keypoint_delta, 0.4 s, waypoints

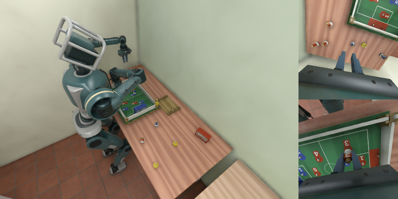R -274 852 931, 0 100 0, -54 0 84, 21. L -228 720 1234, 1 100 -1, -81 0 -59, 19. Base. Camera 925, 1 72 70, 100 -1 0

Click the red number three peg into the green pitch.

R501508499487501518509501483 L500500500496500497504500503 B500500500
